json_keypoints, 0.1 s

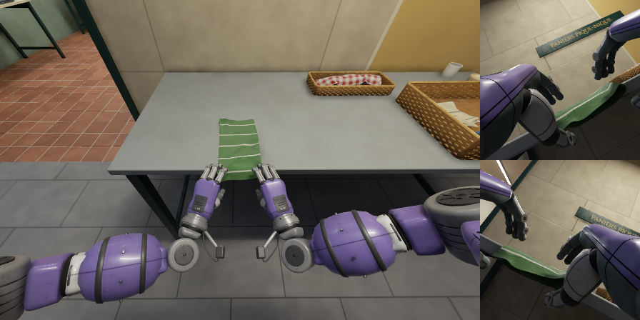R 499 -53 1, 81 30 -50, 49 10 86, 60, tips 15 10 124, 21 84 125, 4 84 125, -12 85 121. L 499 53 1, 82 -29 -50, -50 9 -86, 59, tips 15 -10 125, 21 -84 126, 4 -84 125, -13 -85 122. Base. Head 0 49. Camera 178 0 465, 66 0 -75, 0 -100 0
{"right": {"points": [401.0, -88.2, 61.6, 478.8, -56.8, -33.0, 518.2, -48.5, 35.8], "thumb": [14.8, 9.6, 124.4], "index": [21.2, 84.3, 125.1], "middle": [4.1, 84.5, 124.8], "ring": [-12.1, 85.0, 121.5]}, "left": {"points": [401.3, 87.4, 61.4, 479.4, 56.8, -33.1, 518.9, 49.2, 35.3], "thumb": [15.1, -9.6, 124.7], "index": [21.4, -83.6, 125.6], "middle": [3.9, -84.2, 125.4], "ring": [-12.7, -85.0, 121.8]}, "base": [0.0, 0.0, 0.000], "head": [0.001, 0.850]}

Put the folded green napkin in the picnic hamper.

{"right": {"points": [409.5, -87.9, 55.5, 487.1, -56.5, -39.3, 526.7, -48.1, 29.7], "thumb": [14.9, 9.0, 124.4], "index": [21.2, 84.5, 125.1], "middle": [4.2, 84.7, 124.9], "ring": [-12.0, 85.2, 121.5]}, "left": {"points": [410.1, 84.3, 56.4, 488.0, 53.7, -38.4, 527.9, 46.2, 30.4], "thumb": [15.2, -9.2, 124.7], "index": [21.3, -83.9, 125.7], "ring": [-12.6, -84.4, 121.1]}}
